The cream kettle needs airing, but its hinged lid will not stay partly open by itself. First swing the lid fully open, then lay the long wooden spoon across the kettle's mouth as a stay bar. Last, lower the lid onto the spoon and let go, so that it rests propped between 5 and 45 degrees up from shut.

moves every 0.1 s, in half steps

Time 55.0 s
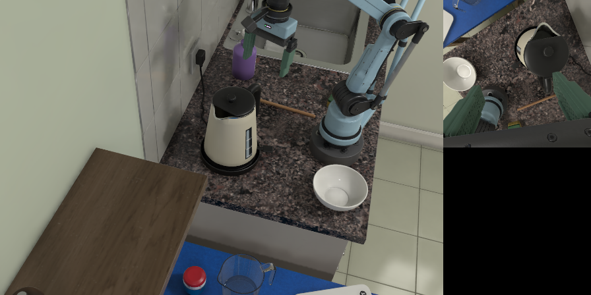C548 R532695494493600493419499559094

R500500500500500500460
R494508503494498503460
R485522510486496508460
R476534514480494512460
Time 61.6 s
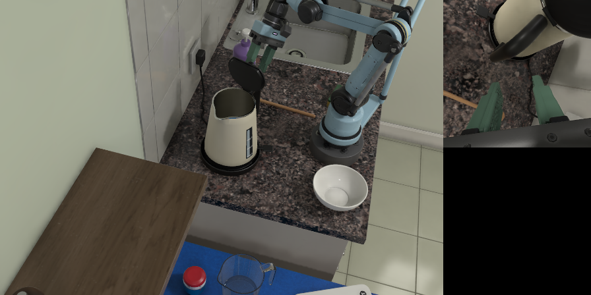C548 R532739543468586461418454466042

R511548518531478506500
R513548519529478505500
R514550519529478505500
R514550519528478507500
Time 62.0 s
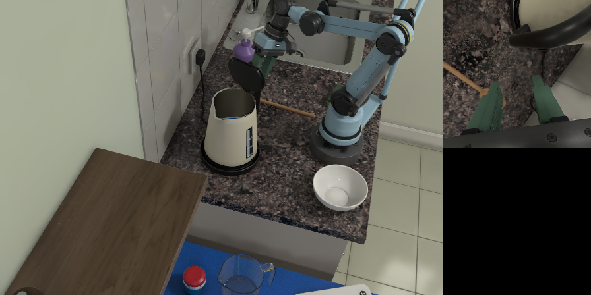C548 R534750547469592475428460444042

R515550522531478506500
R514548524531478506500
R514548524531478506500
R515548527531478506500
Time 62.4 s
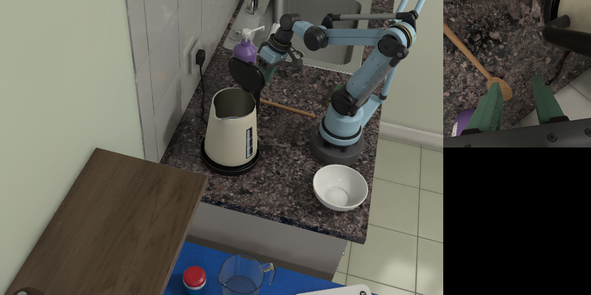C548 R537761552467594491441472424042

R514548528529480505500
R513546530529480505500
R513544530531478506500
R513542530531478506500
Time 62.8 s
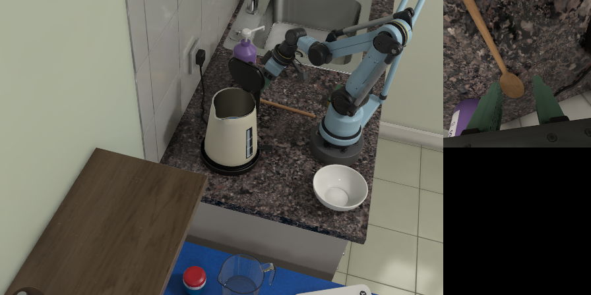C548 R540771558463593507455488411042

R510536526528482504500
R509530521521484503500
R505518512513490501500
R503506504504498500500
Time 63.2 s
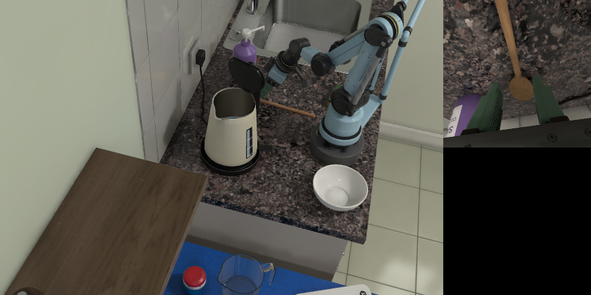C548 R542776562460591515464500407042

hold
hold
R498518499
R497536501
R497540501
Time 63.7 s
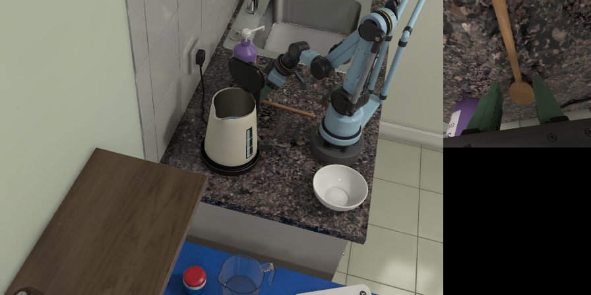C548 R541780562460591515463500407042

R497534501500500500460
R497526501501500498460
R498520499501500498460
hold
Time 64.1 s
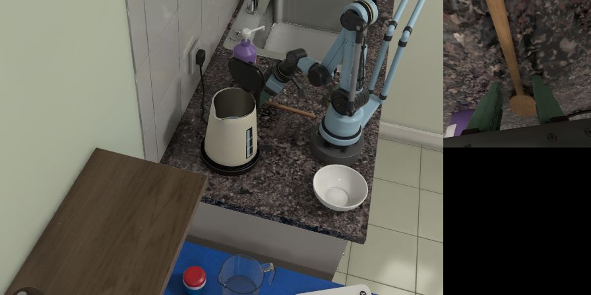C548 R541786562461591516463501407037

R500504500498500499463
hold
hold
hold
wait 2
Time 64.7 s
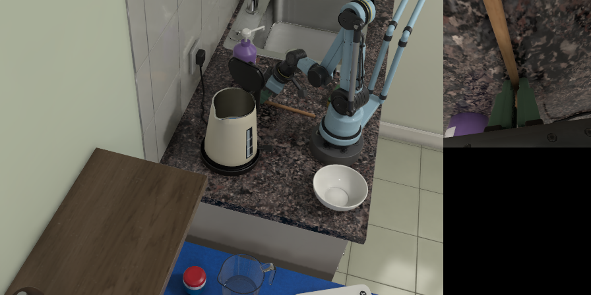C548 R541786562461591515463500407009

R501480498
R504458497500502500500
R501444494501504498500
R496436491501504498500
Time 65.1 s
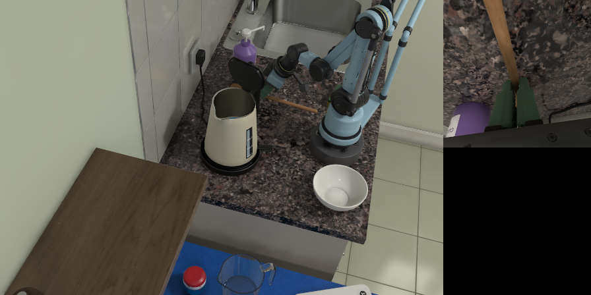C548 R541779561462591516462500408009

R491440488499504497500
R488450489499504497500
R491468492
hold
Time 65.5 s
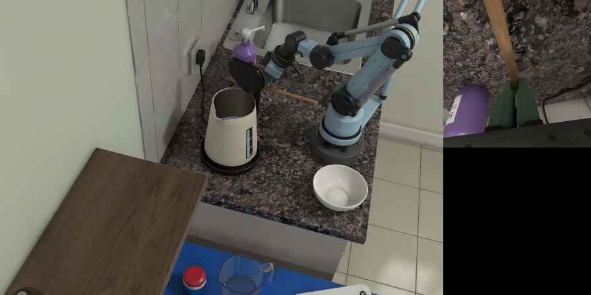C548 R539768559464592517460501408009

hold
hold
R491472488
R481442476500502500500
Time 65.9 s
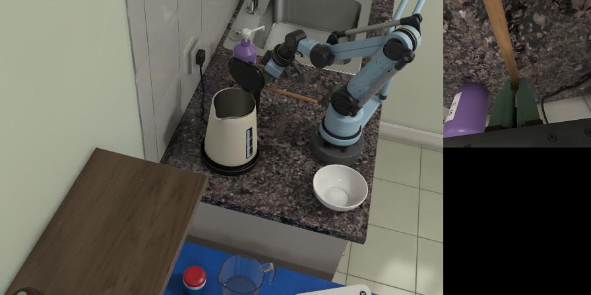C548 R538766558464592517460501409009

R475422470499502502500
R472410473
R479400479495498502500
R489396482493496501500
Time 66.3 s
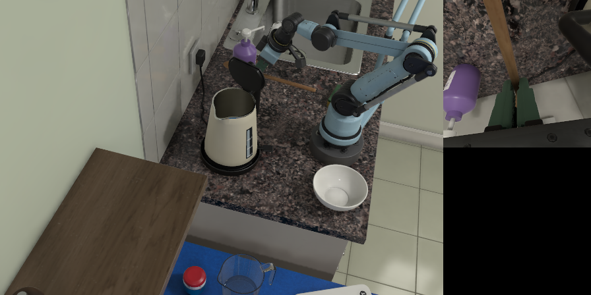C548 R534747553464592515459499409009

R498394478493498501500
R501398469494498499500
R495406456497502498500
R485414446500504500500
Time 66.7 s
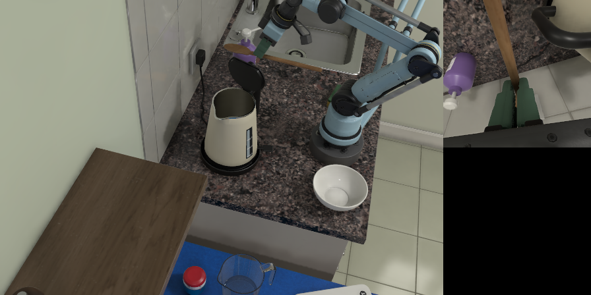C548 R533725546465593511460496409009

R468422438503506502500
R454432435504508500500
R446438433504508500500
R443440434504508497500
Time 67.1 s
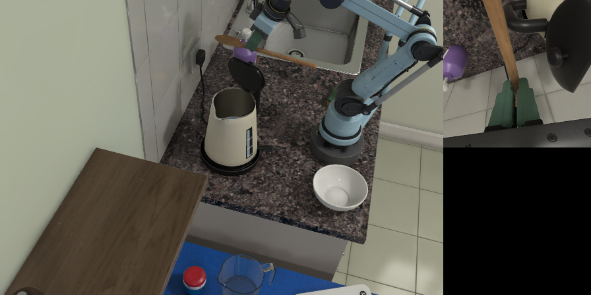C548 R525710532466592517455499411009

R442446431505508496500
R443458429506508494500
R450490426507508492500
R454524426508510491500
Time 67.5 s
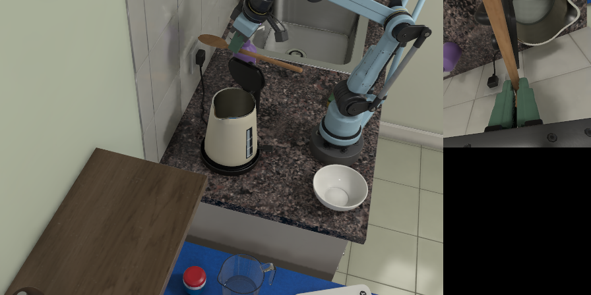C548 R513702517472593523449506414009

R467560440507510495500
R479586456506508501500
R488600473504506505500
R492600486503506506500
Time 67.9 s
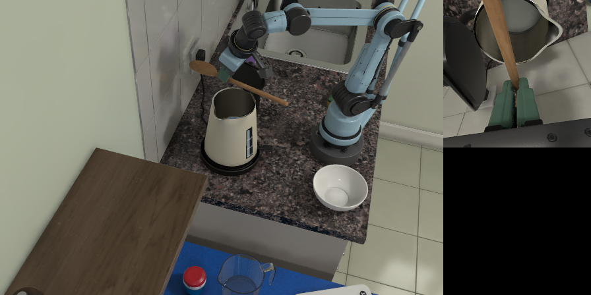C548 R507719507474592530444511418009

R495584497503504504500
R495562504502502501500
R497540505
R498522503
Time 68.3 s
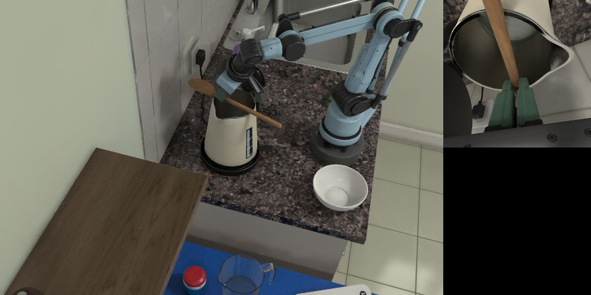C548 R506733507473591532442511419008

hold
R500504500
hold
hold
R500504500500500500519
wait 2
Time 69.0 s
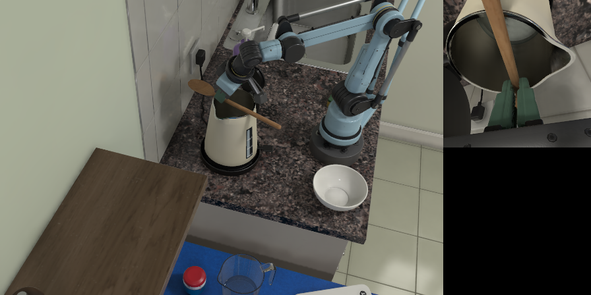C548 R506734507472591532442511419009

hold
hold
hold
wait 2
R502478497497504498500
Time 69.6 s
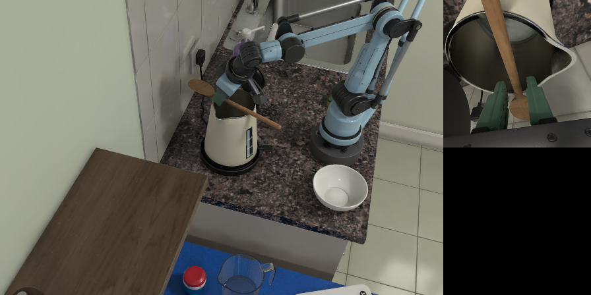C548 R506734507472591532442511419028

R500456496490510497500
R480446503483518493500
R461446512478522490500
R451448525475524488500
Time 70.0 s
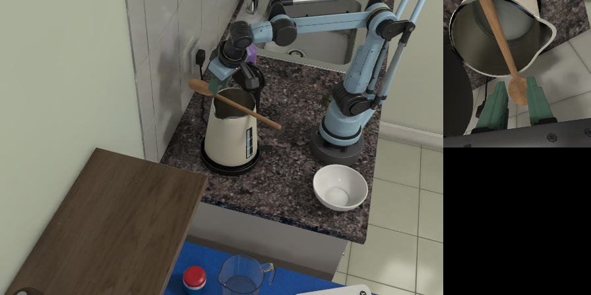C548 R502724508480595524433505426028

R453454535471524491514
R463462541469524494500
R478470543470522497500
R494478540470522499500
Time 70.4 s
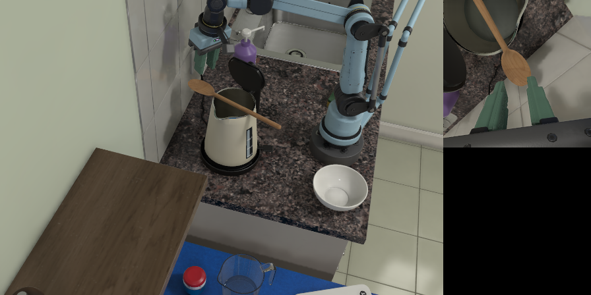C548 R495715516489599505421494439036

R506482538471522502500
R518486538470524504500
R526488535470524504500
R532492534470524504500
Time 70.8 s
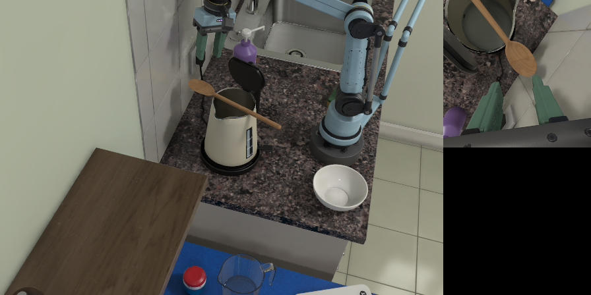C548 R498712524486598484412480457042

R533494535471524502500
R534496533471524502500
R533496530471524502500
R533496528471524502500
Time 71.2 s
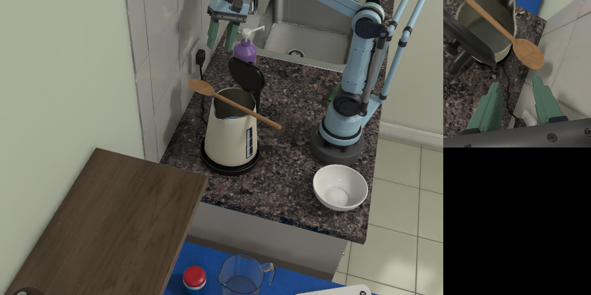C548 R505711531479592466407471479042

R531496522471524502500
R532496513469524501500
R532496504468522500500
R532496493468520500500
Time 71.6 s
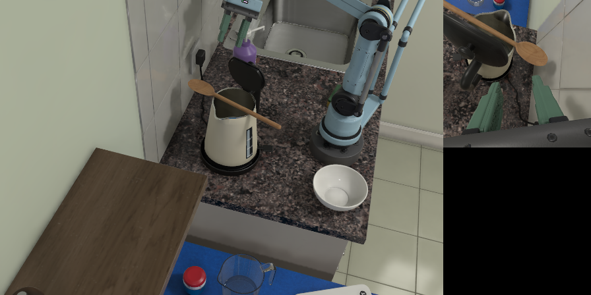C548 R512710534471582451405468502042

R533496486469520501500
R534498480469522501500
R537502475468522500500
R538504473468520500500
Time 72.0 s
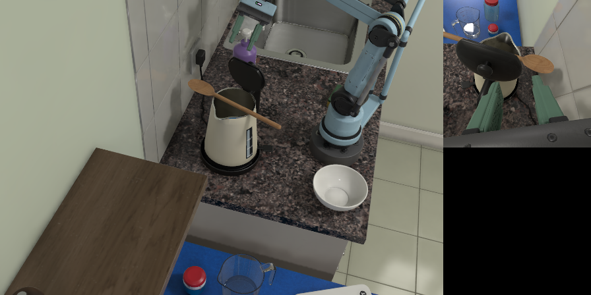C548 R519709530461568438408470525042

R539506476468522500500
R538508482470524499500
R536510486470524499500
R529506484474520501500
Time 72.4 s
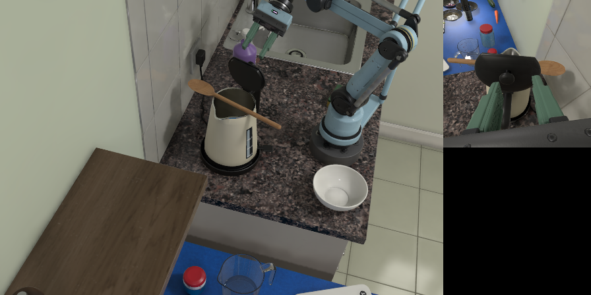C548 R527711526449553432414478547042

R524504486479518500500
R514504492487510499500
R504502497
hold
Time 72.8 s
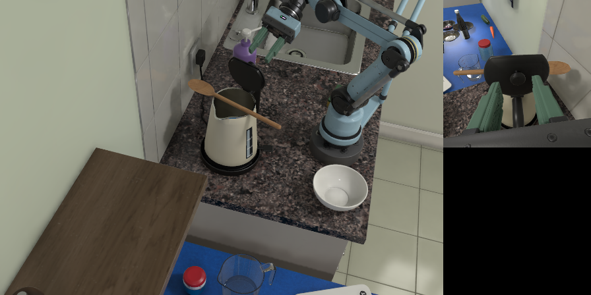C548 R531711524443545431419483556042

hold
R491506488
R481512476503500499500
R480514475
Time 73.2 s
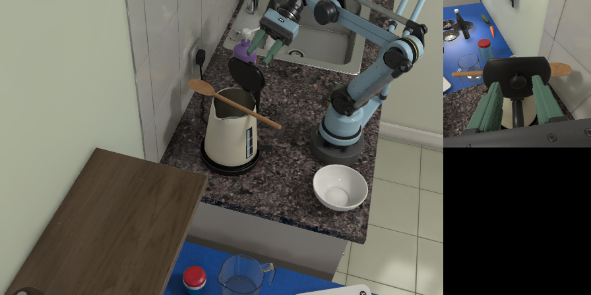C548 R529713521444546432419483556042

R482512479500500500479
R486508483500500500500
R489506487
R493504492
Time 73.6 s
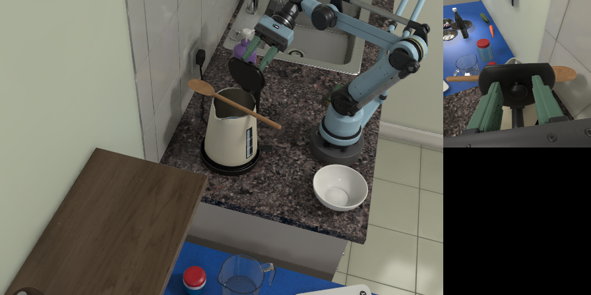C548 R525715518444547432419483555042

hold
hold
R502502501500500500496
hold
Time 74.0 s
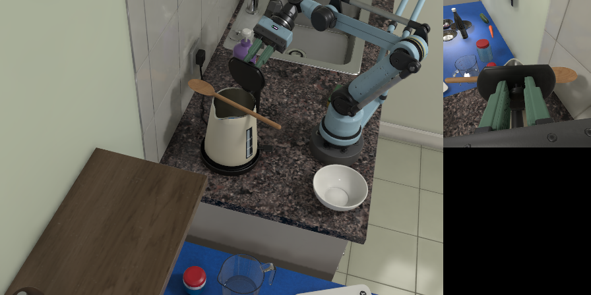C548 R525715517443546432419483556023

hold
R492500486508496493500
R482502474517494486500
R473508462521492482500
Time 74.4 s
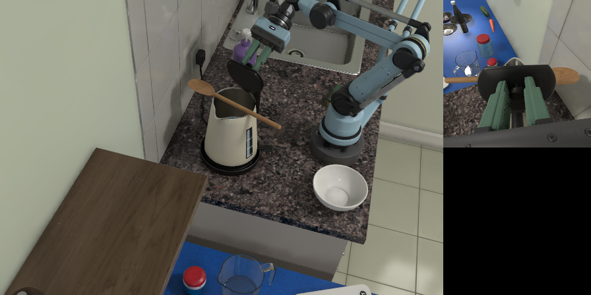C548 R523715515447553434417483553023

R470514456523492479500
R470524456524492477500
R472532459523494476500
R476536466520494477500
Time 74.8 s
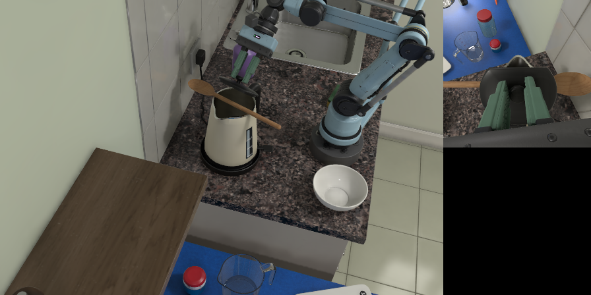C548 R517719506461572443412489546023

R482538471519496479500
R487532481514498483500
R494522490509498489519
R498512495
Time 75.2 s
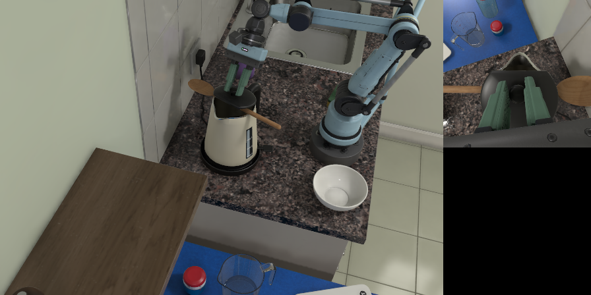C548 R514725501472583451410495544023

hold
hold
hold
hold
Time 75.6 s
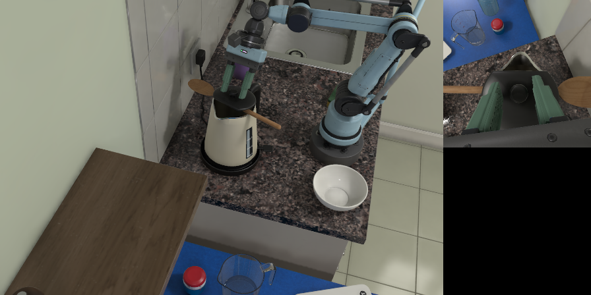C548 R514726501473583451410496543042

hold
hold
R506478510
R511456522501500498540
R517438530501500498540
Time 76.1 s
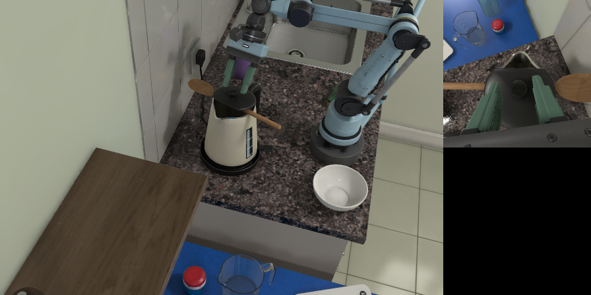C548 R515721503473583451410496543042

R520428534500500500540
R519432531500500500540
R516446525500500500540
R508470514500500500530
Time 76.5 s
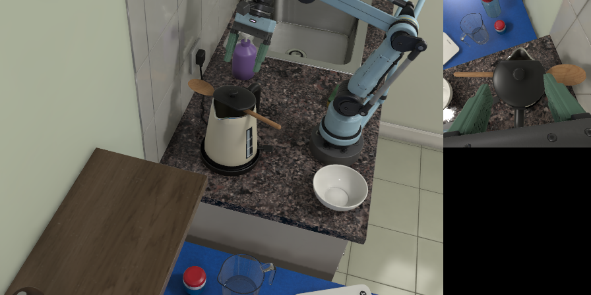C548 R519707510473583451410496544078

hold
R500500500
hold
hold
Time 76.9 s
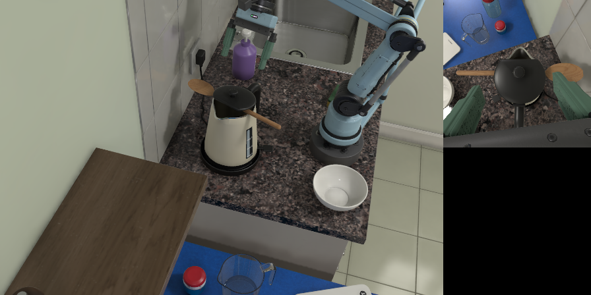C548 R519706510473583451410496543094

hold
hold
hold
hold
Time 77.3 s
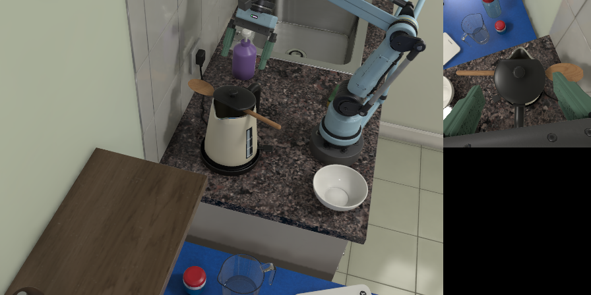C548 R519706510473583451410496543094

hold
hold
hold
hold
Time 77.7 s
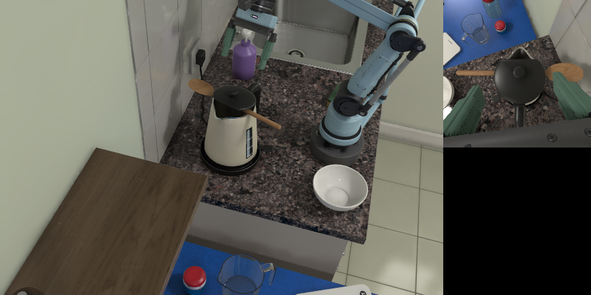C548 R519706510473583451410496544094

done
